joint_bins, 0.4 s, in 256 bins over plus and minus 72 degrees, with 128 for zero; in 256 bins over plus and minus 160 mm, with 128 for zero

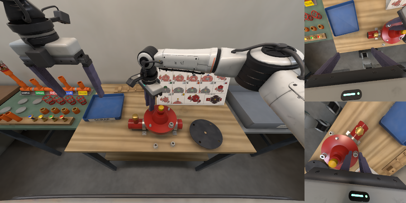R joints 95 6 -100 74 -83 83 124, 493 13 146, -1 0 -100, 84 54 0, 27. L joints 135 51 -117 108 -62 91 -130, 409 250 319, 0 0 -100, -1 -100 0, 128. Torso joints 396. Base. Head 0 48. Camera 149 0 563, 67 0 -74, 0 -100 0

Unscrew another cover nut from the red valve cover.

125 128 126 126 126 125 132 54 128 128 128 128 128 128 128 255 128 128 128 128 128 128
